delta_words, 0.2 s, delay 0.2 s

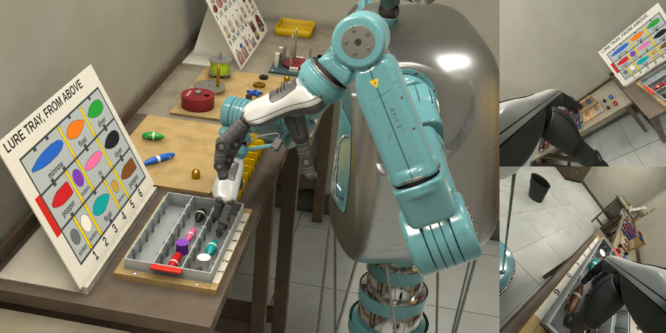R -8 875 1482, -9 98 18, -21 16 -96, 42, tips 14 7 124, 15 84 125, 7 44 65. L 50 511 1007, 0 100 0, 100 0 -1, 96, tips 15 12 123, 21 -106 124, 4 -106 125. Base. Camera 900, 2 45 89, 100 -5 0

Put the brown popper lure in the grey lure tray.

R left 2 up 9 near 3 tipaway 13 cw 2 tipright 9 close 2t500501500i500501500m500500506 L right 0 B500500500
